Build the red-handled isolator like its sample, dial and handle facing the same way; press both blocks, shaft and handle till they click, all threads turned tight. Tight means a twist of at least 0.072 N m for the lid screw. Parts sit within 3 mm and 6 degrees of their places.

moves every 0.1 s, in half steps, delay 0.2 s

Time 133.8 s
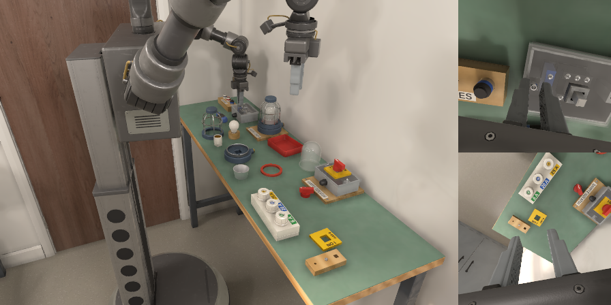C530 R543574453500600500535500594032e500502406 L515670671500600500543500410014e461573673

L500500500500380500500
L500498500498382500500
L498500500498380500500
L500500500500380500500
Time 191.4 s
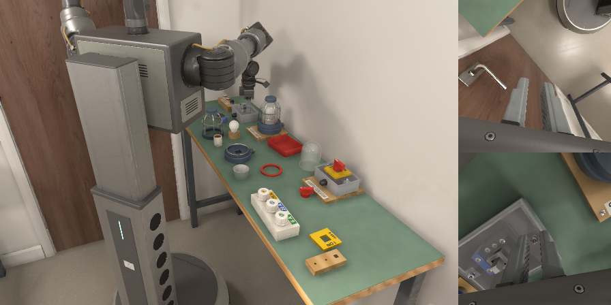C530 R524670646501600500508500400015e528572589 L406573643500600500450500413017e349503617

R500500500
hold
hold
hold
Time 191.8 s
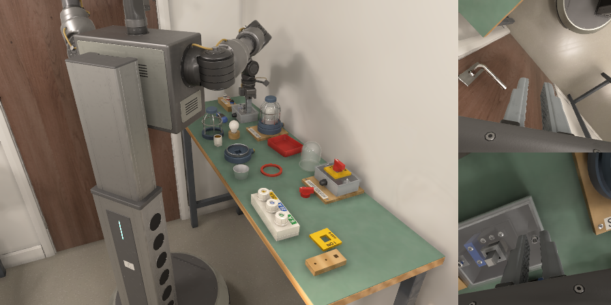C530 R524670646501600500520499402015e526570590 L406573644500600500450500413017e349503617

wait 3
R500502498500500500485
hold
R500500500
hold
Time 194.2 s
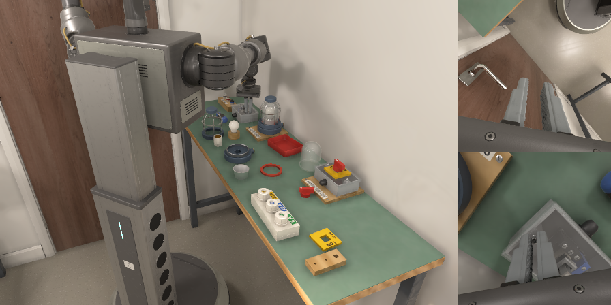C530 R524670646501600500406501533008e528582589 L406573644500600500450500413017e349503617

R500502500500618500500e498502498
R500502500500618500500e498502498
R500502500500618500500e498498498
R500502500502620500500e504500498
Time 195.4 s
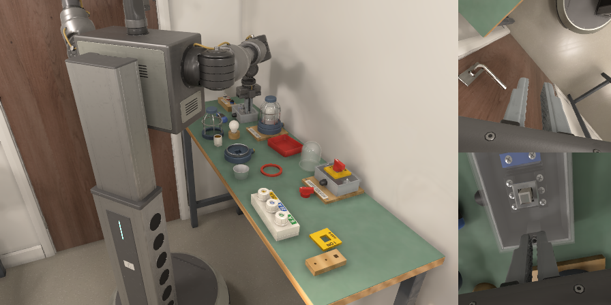C530 R524670646500600500595500530008e528582589 L406573643500600500450500413017e349503617

R500500500500540500500
R500500500500540500500
R500500500500540500500e502500502
R500500500500556500500e502492502
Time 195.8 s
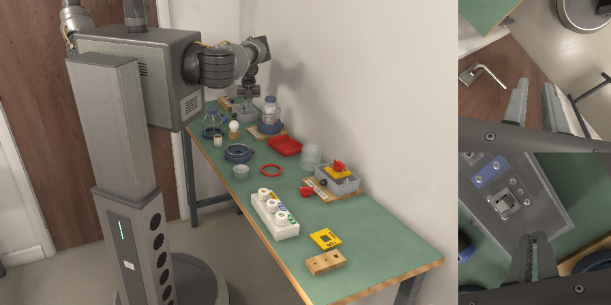C530 R524670646500600500600500494008e528582589 L406574643500600500450500413017e348502617

R500498500500584500500
R500498500500582500500
R500498500500548500500
hold
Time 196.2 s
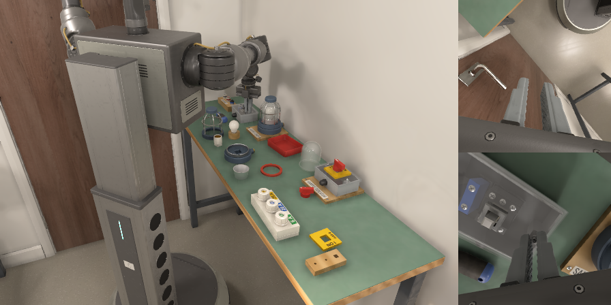C530 R524670646500600500586500449008e528582589 L406573643500600500450500413017e348503617

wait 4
R500496500
hold
hold
hold
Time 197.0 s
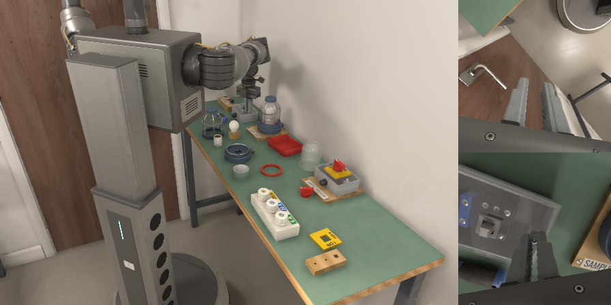C530 R524670646500600499580499439008e528583589 L406573644500600500450500413017e349503617

R500498498502500500510
R500498498502500500507
hold
hold
R500500502500476500500e498490504
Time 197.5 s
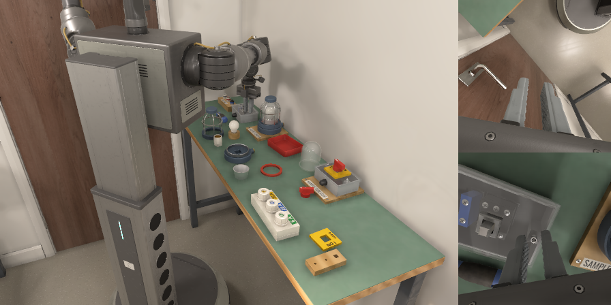C530 R524670646500600500580500439018e529583588 L406573644500600500450500413017e349503617

R500500502500430500500
R500498500500394500500
R500500498498384500500
R500500498500382500500e498470504
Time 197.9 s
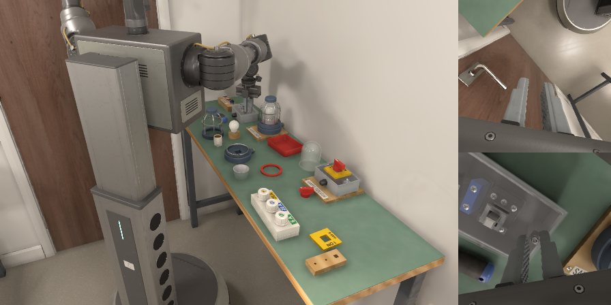C530 R524670646500600500594500467015e529581588 L406574644500600500450500413017e349503617

R500500500500382500500 Le500500500
R500498500500380500500
R498502498498380500500
R500496500500382500500e500492498
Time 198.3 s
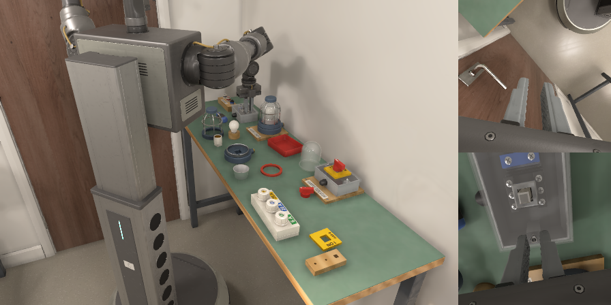C530 R524670646500600500587500549015e528575589 L406574643500600500450500413017e348502617

R500500498500380500500e504504500
R502500500500380500500e502504500
R500500500500382500500e500500500
R500500500500380500500e502502500
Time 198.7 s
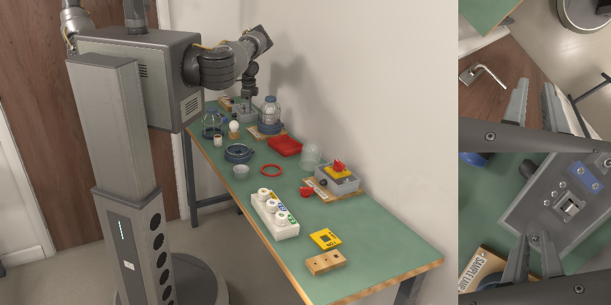C530 R524670646500600500521500598015e528574589 L406573643500600500450500413017e349503617

R500500500500380500500e500498500
R500500500500380500500e500502500
R500498500500380500500e500500500
R500500500500382500500e500500500
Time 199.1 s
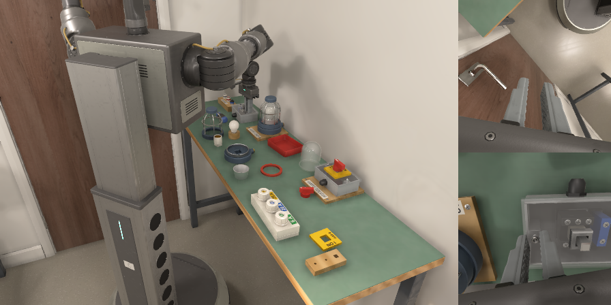C530 R524670646500600500441500580015e528574589 L406573644500600500450500413017e349503617

R500500500500382500500e500500500
R500500500500380500500e500500500
R500498500500382500500e500498500
R500500498500380500500e500496500
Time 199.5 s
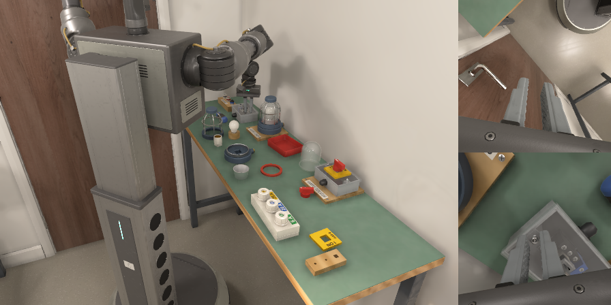C530 R524670646500600500400500509015e528574589 L406573644500600500450500413017e349503617

R500500498500380500500e502502498
R500500500500380500500e502502500
R500502500498380500500e496502504
R500498500498380500500e494498501
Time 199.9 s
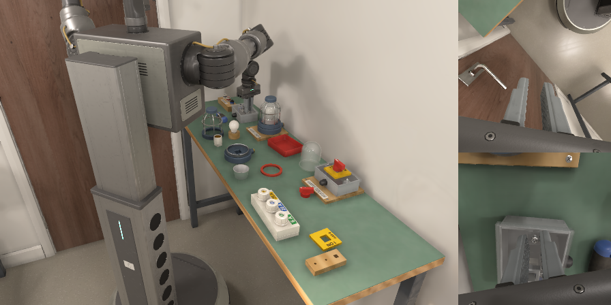C530 R524670646500600500427500432015e528573589 L406574643500600500450500413017e348502617

R500498500500382500500
R500500500500404500500
R500500498500450500500
hold
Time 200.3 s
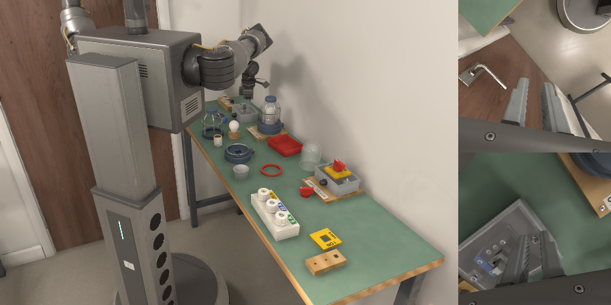C530 R524670646500600500502500400015e528573589 L406573644500600500450500413017e349503617

hold
hold
R500500500
R500500500500500500485
hold
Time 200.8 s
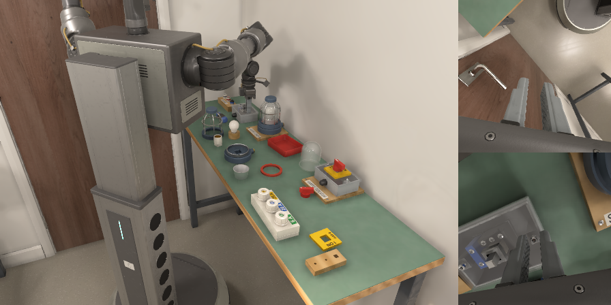C530 R524670646500600500514500401015e528571589 L406573644500600500450500413017e349503617

hold
hold
R500500500500504500500
R500502500500514500500
R500502500500530500500
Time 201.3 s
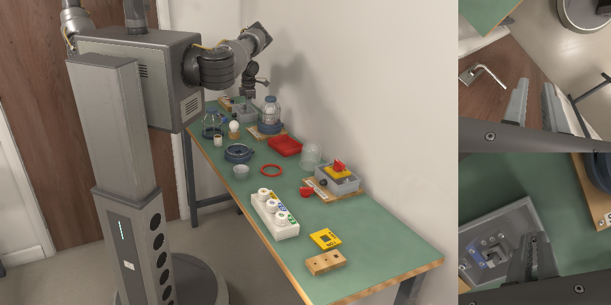C530 R524670646500600500515500401008e527571589 L406573644500600500450500413017e349503617

R500502500500566500500
R500504500500598500500
R500502500500612500500
R500502500502616500500
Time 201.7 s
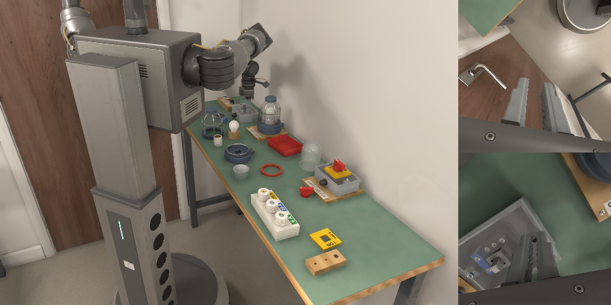C530 R524670646501600500490500400008e528573589 L406573643500600500450500413017e349503617

R500502500502616500500
R500502500502618500500
R500502500500618500500
R500502500500618500500
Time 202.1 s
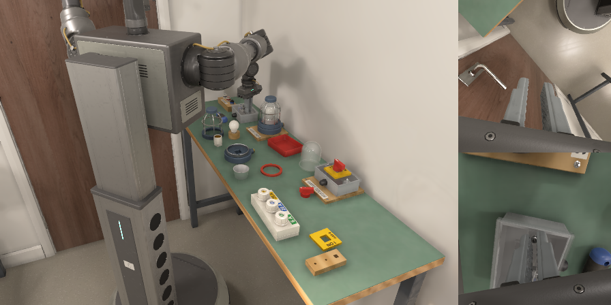C530 R524670646500600500422500438008e529578589 L406573644500600500450500413017e349503617

R500502500500616500500e498506500
R500502500500618500500e500496498
R500502500500616500500
R500502500500618500500e498504500
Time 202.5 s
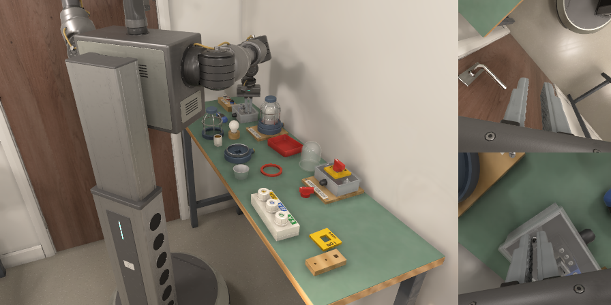C530 R524670646500600500401500517008e528582589 L406573643500600500450500413017e349503617

R500502500502618500500e502498502
R500502500500616498500e502496500 Le500498502
R500502500500616500500e500502502
R500502500500610500500e500502502
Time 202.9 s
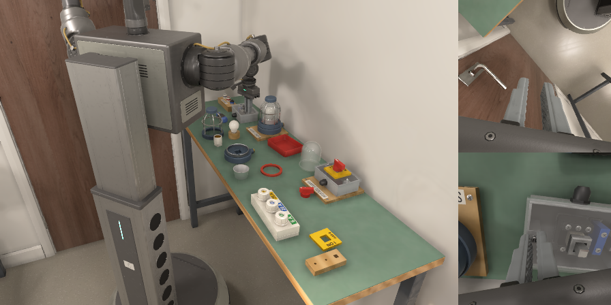C530 R524670646500600500446500584008e528581588 L406573643500600500450500413017e348503617

R500502500500586500500
R500502500500558500500
R500502500500542500500e500498498
R500502500500540500500
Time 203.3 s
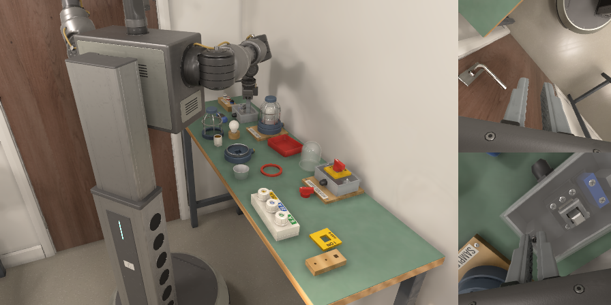C530 R524670646500600500517500599008e528581589 L406573643500600500450500413017e349503617

R500502500500538500500
R500502500500542500500e500500500
R500502500500568500500
R500502500500598500500e500500498
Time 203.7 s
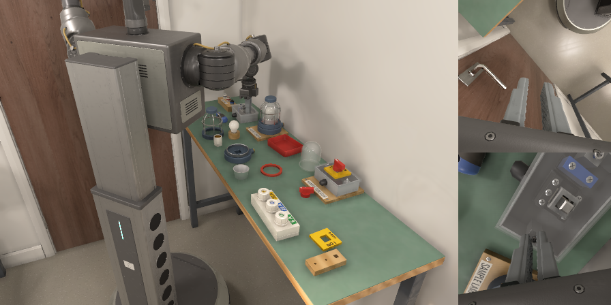C530 R524670646500600500545500589008e528582589 L406573643500600500450500413017e349503617

R500502500500614500500e500498498
R500502500500616500500e500496500
R500502500500618498500
R500502500500616498500e500502496
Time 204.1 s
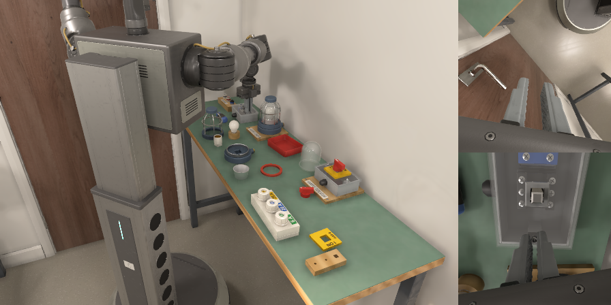C530 R524670646500600500588500547008e528581589 L406573643500600500450500413017e349503617

R500500500502618500500e506498501
R500498500502608500500
R500498500500570500500
hold
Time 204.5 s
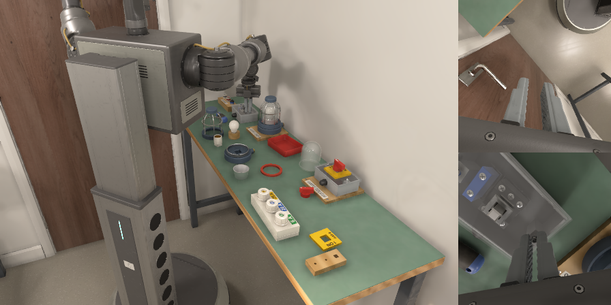C530 R524670646501600500594499466008e528581589 L406573643500600500450500413017e349503617

R500498500500506500500
hold
hold
R500498500500498500510
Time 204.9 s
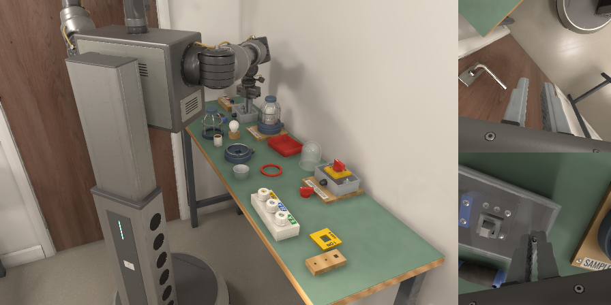C530 R524670646500600500579500439008e528583588 L406573644500600500450500413017e348503617

R500498500500498500507
hold
hold
R500500500500474500500
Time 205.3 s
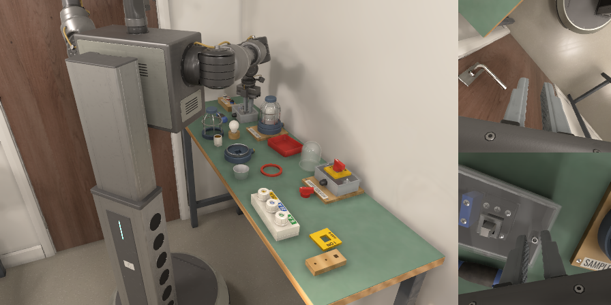C530 R524670646500600500579500439018e528582589 L406573644500600500450500413017e348503617

R500500500500428500500
R500500500500392500500e504476500
R500500498500378500500
R500500498500376500500
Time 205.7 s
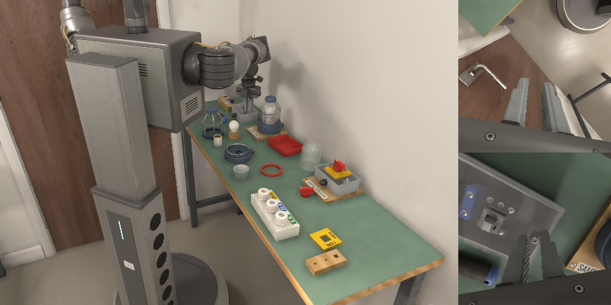C530 R524670646500600500591500457015e528582589 L406573644500600500450500413017e348503617

R502498500500376500500
R502500500500376500500
R500500498498378500500
R498500500498376500500e494490503
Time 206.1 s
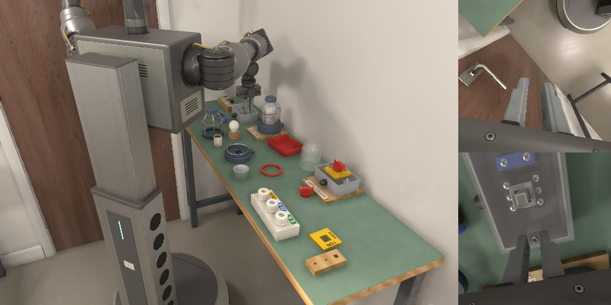C530 R524670646500600500590499543015e529576589 L406573643500600500450500413017e348503617

R498500500500376500500e502502500
R500500500500378500500e502502498
R502498500500376500500e500498500
R500502500500374500500e500500500
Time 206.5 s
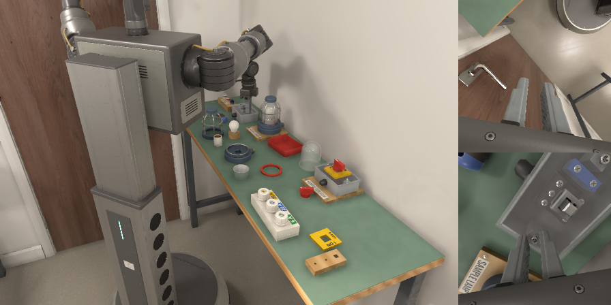C530 R524670646500600500526500597015e528574589 L406574643500600500450500413017e349503617

R500500500500374500500e502500498
R500500500500376500500e502500500
R500500500498376500500e496500502
R500500500498378500500e498500500 Le500500500
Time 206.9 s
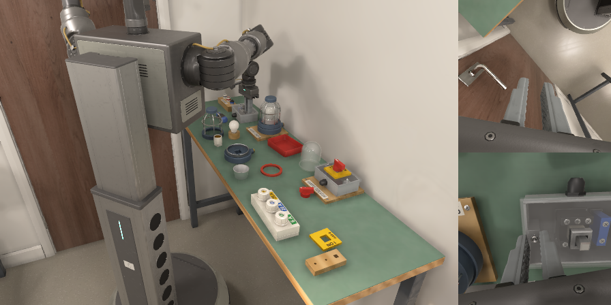C530 R524670646500600500442500581015e528574589 L406573644500600500450500413017e349503617

R500500498500376500500e502502498
R500498500500376502500e500498498
R500504498500376500500e502502498
R500500500500376500500e502500498
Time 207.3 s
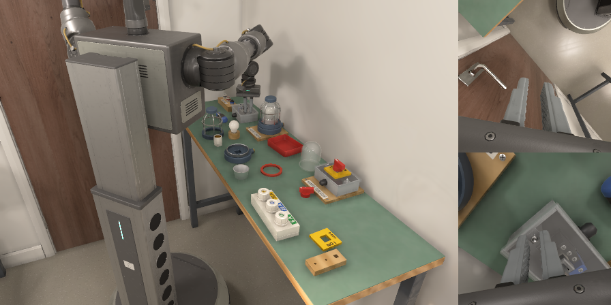C530 R524670646500600500400500507015e528574589 L406573644500600500450500413017e348503617

R502496500500376500500e502498498
R500500500498376500500e496502504
R500500500500378500500e500500500
R498502500500402500500
